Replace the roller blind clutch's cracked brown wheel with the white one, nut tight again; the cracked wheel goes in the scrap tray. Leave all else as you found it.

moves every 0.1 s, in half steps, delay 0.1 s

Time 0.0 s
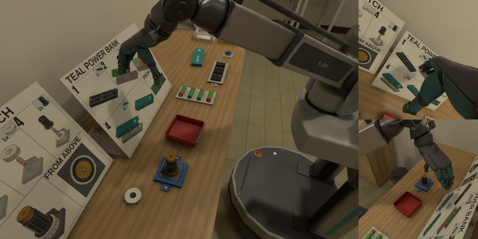C543 R470577380500600500410500543093t515490622i521603619m504605623r487605619l472601598e518537379

R500500502
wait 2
R498500504e498500500
Re498500500
Re500498500
R500502502e502498498
Re502496500
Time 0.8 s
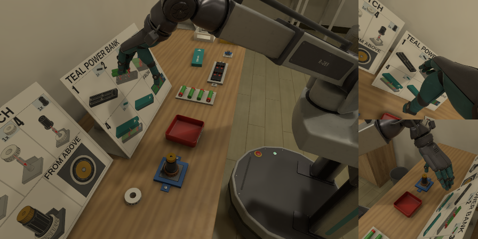C543 R469577380500600500410500543093t515490622i521603619m504605623r487605619l472601598e518537379

Re502496500
Re500498500
Re500496502
Re502494500
Re500496502
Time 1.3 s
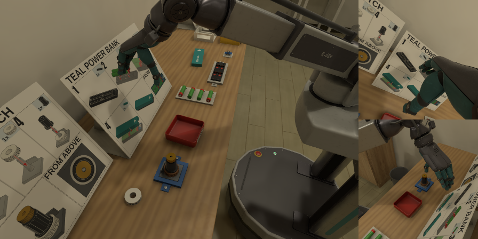C543 R469577380500600500410500543093t515490622i521603619m504605623r487605619l472601598e518536380

Re500496498
Re502494500
Re500496500
Re500496502
Re500494502
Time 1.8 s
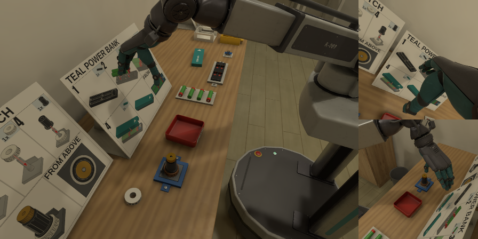C543 R469577380500600500410500543093t515490622i521603619m504605623r487605619l472601598e519534380

Re500494500
Re500494502
Re500494500
Re500494500
Re500494500
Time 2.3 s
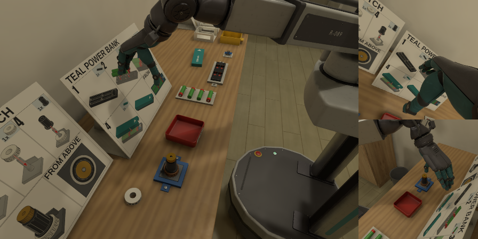C543 R469578381500600500410500543093t515490622i521603619m504605623r487605619l472601598e519533380

Re500494502
Re502492502
Re500494500
Re502492500
Re500494500
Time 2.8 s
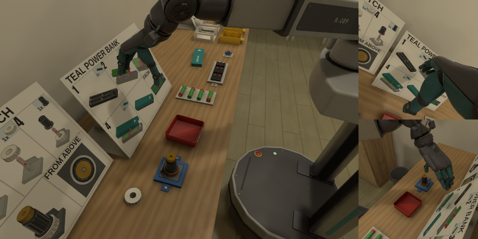C543 R469578381500600500410500543093t515490622i521603619m504605623r487605619l472601598e520531380

Re500492500
hold
Re500496500
R500498502e500496500
Re500494500
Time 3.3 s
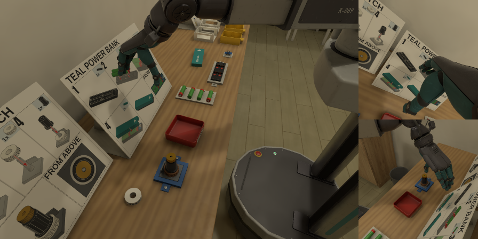C543 R469577380500600500410500543093t515490622i521603619m504605623r487605619l472601598e520529380

hold
Re500498500
hold
hold
hold
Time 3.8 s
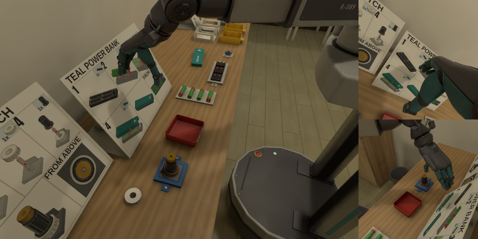C543 R469577380500600500410500543093t515490622i521603619m504605623r487605619l472601598e520529380

hold
Rr500497501
Ri501500500m501500500r500478503l501490505
Ri502500500m502500500r501450493l503466506
Ri502500500r503435467l507442491
Rr503453460l508446473
Rr502477467l505468472
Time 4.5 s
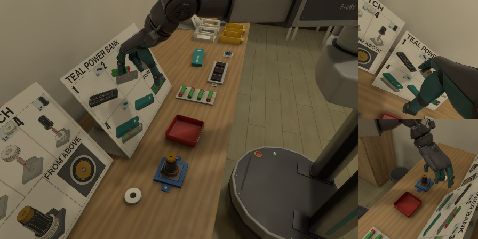C543 R469577380500600500410500543093t515490622i523603619m506605623r490537594l477545594e520529380

Rr501495489l504488478
Rr501499497l502497493
R502502500500504500500t500503500i500498501m500498500r501499496l502498494
R510508486500520500500t500506500i500495502m500494500
R520518468500540500500t500509500i500492502m500491500
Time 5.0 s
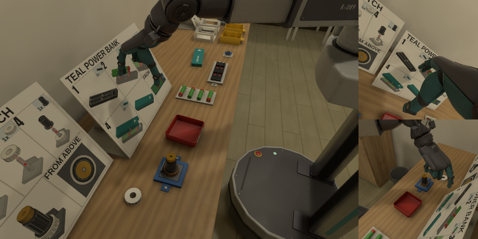C543 R470578379500600500412500548093t515493622i523601620m506603623r492531579l481532572e520530378

R529532448500562500500t500510500i500491503m500489500
R537542436500578500500t500511500i500491502m500489500
R541548427500586500500t500511500i500493502m500489500
R541554427500588498500t500510500i500492501m500489500
R543562425500588498500t500508500i500491500m500489500
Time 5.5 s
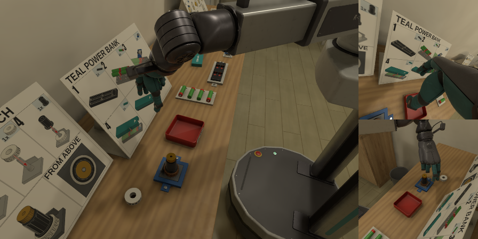C543 R480589363499600500462500593062t515509622i523588623m506585623r492531578l481532571e516539351

R543566423500584498500t500506500i500489500m500489500
R539562431500574498500t500505500i500490500m500495500
R533556446500564498500t500505500i500496500m500496500
R522540464498546498500t500506500i500496500
R514526476498530498500t500505499i500495500m500493499r500500499l501500499
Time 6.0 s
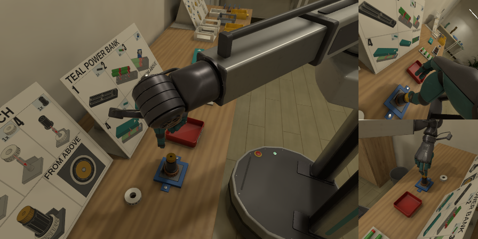C543 R489604347499600501523500597042t515518622i523576623m506575623r492531578l481532571e508552333

R508514488498516498500t500495500i500499500m500499500r499500500l501500500
Rt500497500i501500500
Rt500501500i500501500
R498500502t501520496i499490499m500492498r500500498l501500499
Rt500501500i499500500m500501500r500500499
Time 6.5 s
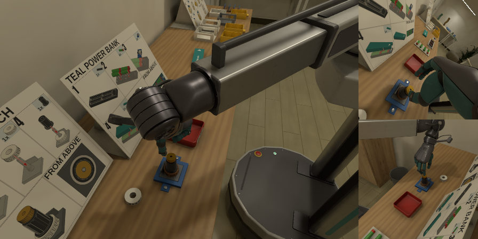C543 R490606345499600500529500596034t516523621i523572623m506572623r491531578l482532570e507553331

Rt499499500i500502500m500502500l501500500
Rt499493501
hold
R498498504
hold
hold
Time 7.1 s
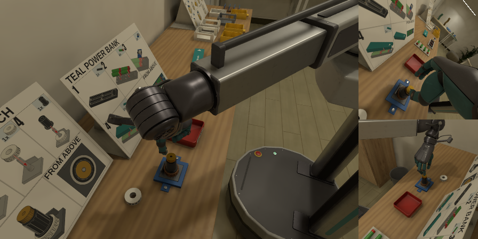C543 R490606345499600500529500596038t515521621i523574623m506574623r491531578l482532570e507553331

R506516500500512500500
R510532496500524500500
R510542496500534500500
R508542496498536498500
R504534498498528498500
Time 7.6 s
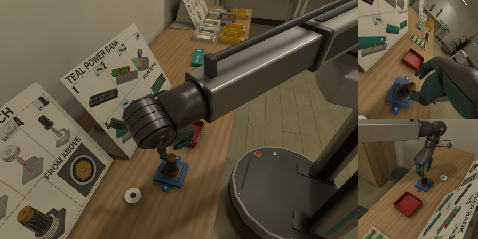C543 R492613343499600500549500587038t515521621i523574623m506574623r491531578l482532570e503560331

R500522502500514500500
R500512502500506500500
hold
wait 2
R500502502t500503500i500496500m500497500
R500502500t500507500i500493500m500494500
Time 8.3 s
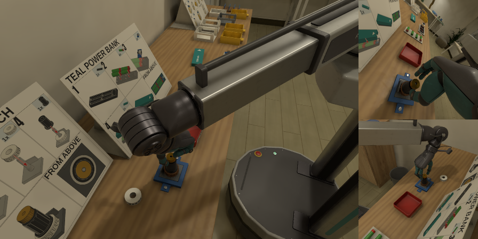C543 R493617343500600500555500584037t515521621i523574623m506574623r491531578l482532570e502563332

Rt500510500i500490500m500491500
Rt500511500i500493500m500490500
Ri500494499m500496500
R500500502t500497500i500499500m500496500
Rt501507497i499494499m500497498r500500499
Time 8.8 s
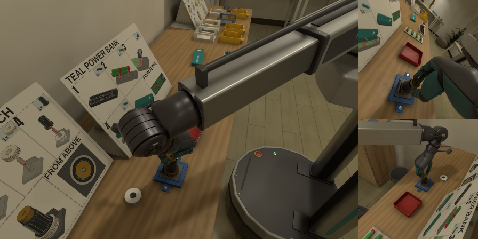C543 R493617343500600500555500584020t515529622i524565623m506564623r491531578l482532570e502563331

R500500502500498500500t502517494i499490498m500493497r500499496l501500497
R498500502500486500500t503525490i498486496m500490495l502499496
R498500502500472500500i498487497r500499496
R500502502500464500500t503524491i498486497m500490496r500499496l502500496
R500502502500460500500t502523491r500499496l501499496
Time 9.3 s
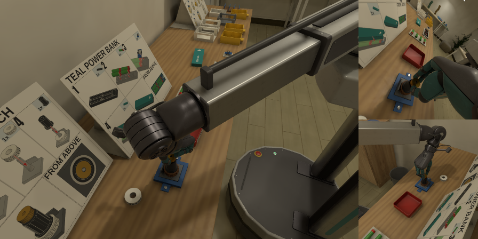C543 R493617343500600500540500591017t517530622i524563623m506561622r491530574l483531565e506564330

R500502504500456500500t500523491r500499496l501499496
R498502504500456500500m499492497r500499496l501500496
R498500502500458500500r500499496l501500497
R500500502500462500500t499524491r500499496l501500498
R500502502500476500500r500500496l500500498
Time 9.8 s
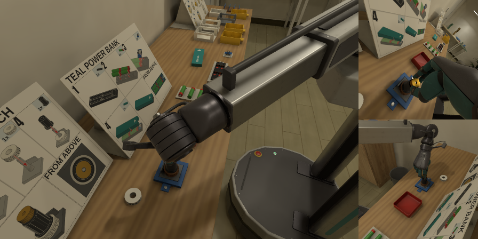C543 R493617343500600500504500600017t517530622i524563623m505561622r492528568l484530559e515563330

hold
hold
R500500502498478500500t500523491i498487497r500500497l500501499
R502502502498454500500t500522492i498488497m500493497r500500497
R502502504500428500500t500521492
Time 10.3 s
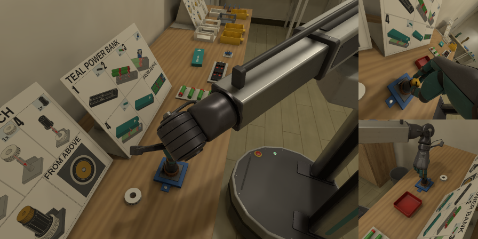C543 R493617343500600500485500599017t516530622i525563623m505561622r492528565l483531556e521563331

R500502504500408500500i497489497r500501498
R502502504500394500500t500520492l501500501
R502502504498386500500
R502502504498382500500
R502502504498382500500
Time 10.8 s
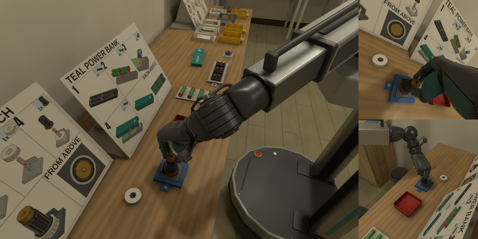C543 R492617343501600500411501546017t515530622i524563623m505561622r492529564l483531556e539562348

R502502504498388502500
R500502504498394502500t500519493m501493497
R500504506498398500500
R498504506498402500500
R498502506498400498500
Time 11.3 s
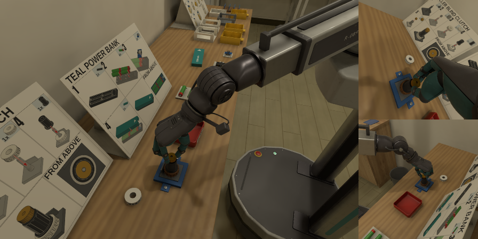C543 R492618343500600501411501454017t514531621i524563623m506563622r492529564l483531556e537562370

R498502504498396498500
R498504504498388498500
R498504502498384498500
R498504502498384496500
R498502502498382496500t503518494m499491497
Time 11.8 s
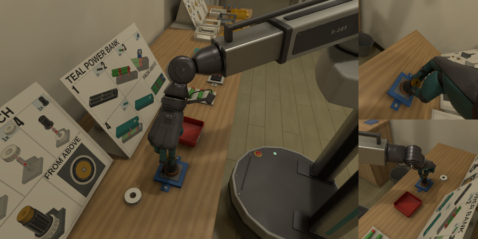C543 R492617343499600501490501400017t513530621i524563623m507563622r492529564l483531556e515563378

R498502502498382496500
R498504502500382496500
R498504502502382496500
R498502502502382498500
R498502502502386498500
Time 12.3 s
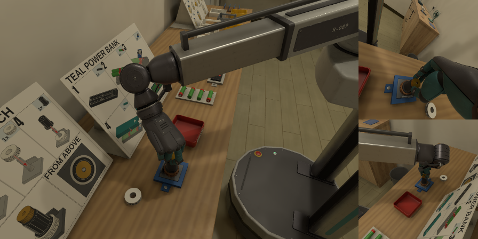C543 R492617343498600500582501443017t514530622i523562623m506562622r492529564l483531556e491563364

R498502502502404496500
R498500502502428496500
R500500500502460498500t503520492m500493497
hold
hold
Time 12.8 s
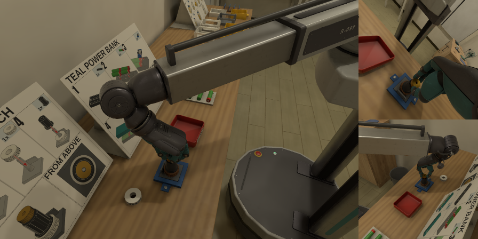C543 R492617343499600500600501493017t515530622i524562623m506561622r492529564l483531556e487563351

R498500504500502500500t502518494i499491498m500494498
R498498504500508500500t501508498i499496499m500497499r500500499
R498498504500528500500t500499500i499500500m500500499r500500501l499500500
R500500504500552500500i500501500m500501500r499500500l500500499
R500500504500582500500i500501500r500500499l501500500
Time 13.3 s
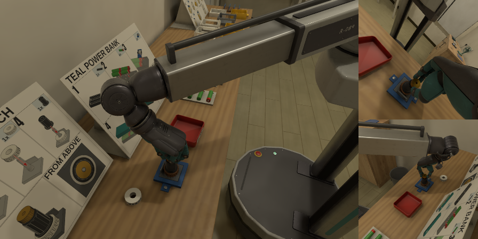C543 R492617343499600501597501474021t514528622i523563623m506563622r492529565l482531556e488563356

R500498504498606500500t501500500i500501500m500501500r500500499l501500500
R500498504498616500500t501499500i500502500m500501500
R500498504498620500500t501495500i500507500m500506500r500500502l500500502
R500498504498620500500i500507500m500508500r500499505l500500505
R500498504498618502500r499501509l499500510
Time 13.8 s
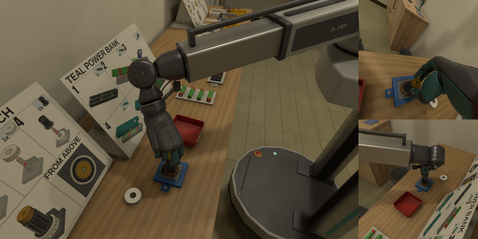C543 R492617343501600502530501405031t515524622i524570623m506569623r492529567l483531558e504563375

R500498504498618502500t500499500m501502500l500500506
R502498502498620504500t500501500r500502505l500501507
R502498502498618504500r500501503l500501506
R502498502498614504500r500501503l500501506
R500498502500606504500r500501502l500501502
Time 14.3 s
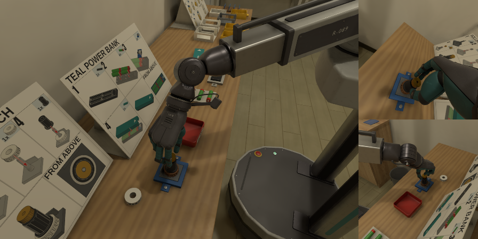C543 R493617343502600500432501427033t515524622i524572623m507571623r492531577l482532569e531562375

R500496500500602502500l500501502
R500496498500600502500
R500498500500600502500
R500498500502604502500
R498498500502612502500
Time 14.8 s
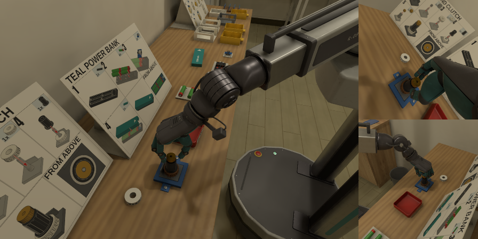C543 R493617343502600499400502509033t515524622i524572623m507571623r492532578l482532570e541562358

R498498500502618502500
R498498502504618502500
R498498502504618500500
R496498502502618500500
R498500500502620500500
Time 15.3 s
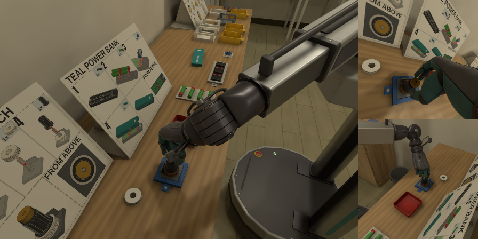C543 R493617343499600499459501591033t515524622i524572623m507571623r492532578l482532570e528563335

R498500500502620498500
R498498502500616496500
R498498502500602496500
R498498502500580498500
R498498502502546498500
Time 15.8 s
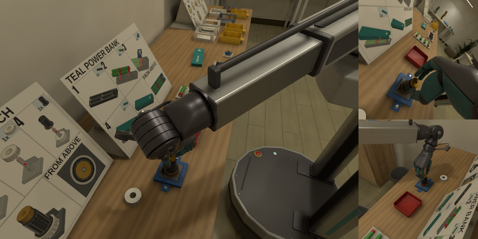C543 R492617343499600500549501587033t515524622i524572623m507571623r492532578l482532570e504563331

hold
hold
Ri500499500
Rt500504500i500495500m500496500
Rt500507500i500492500m500493500
Rt500510500i500494500m500490500
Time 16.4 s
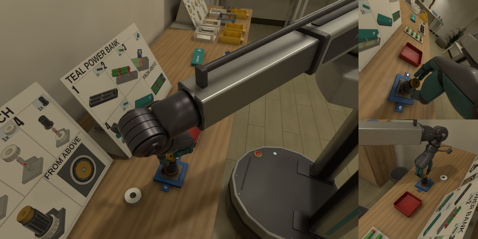C543 R492617343500600500555500584025t515527622i524567623m507568623r492532578l482532570e501563331

Rt500504500i500494499m500496500
Rt500498500i500498500m500498500
Rt501506498i499495499m500498499
Rt502515495i499492499m499494498r500499496l501499497
Rt502522492i498489497m499491496l501499496
R500500504498486500500r500499496l502499496
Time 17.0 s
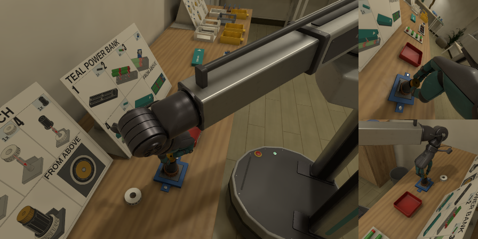C543 R492617343500600500555500584019t515530622i524564623m506563623r492531576l482532568e501563331

R500500504498466500500i498488497m500491496r500499496l502500496
R500502502500442500500r500499496l501500496
R500502502500420500500m500492497r500499496l501499496
R500502502500400500500r500499496l500499496
R500500502500386500500r500499496l500500496
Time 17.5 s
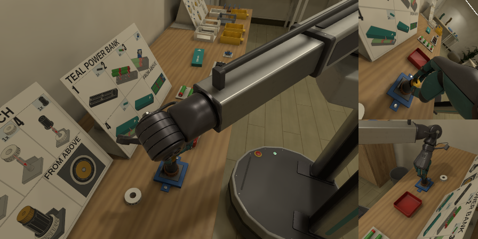C543 R492617343500600499511501599018t515530622i524563623m506562622r492530571l484531561e516563330

R500500502500378502500r500499496
R502502502500376502500r500499496l500500498
R502500502500376502500
R500500502500378502500t502519493r500500497
R502502502498380500500
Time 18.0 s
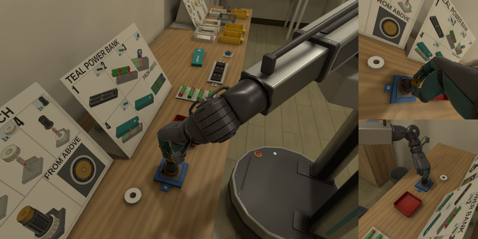C543 R493617343501600500417501555018t515531621i524564623m506563622r492528566l483530557e539562348

R502502502498384500500
R500502504498392500500
R500502504496398500500r500501498
R500502504496400500500
R500502504498398500500
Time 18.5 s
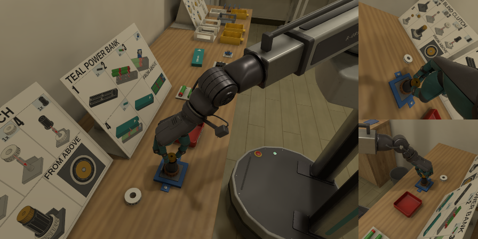C543 R493617343501600501408501460017t515531621i524564623m506563622r492529565l483530557e537562370

R498502504498394498500
R498502502498388498500
R498502502496382498500
R500502502498378496500
R500502502498376496500
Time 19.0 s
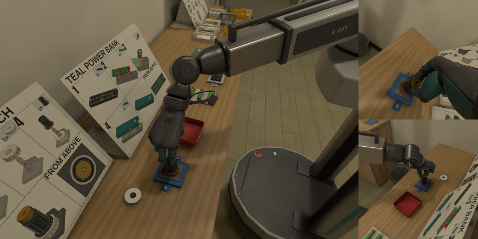C543 R492617343499600501484501401017t515531621i524564623m506563622r492529564l483530557e514562378

R498502502498378496500
R498502504500376496500
R498502502502376496500
R500502502502378496500
R500502502502388496500
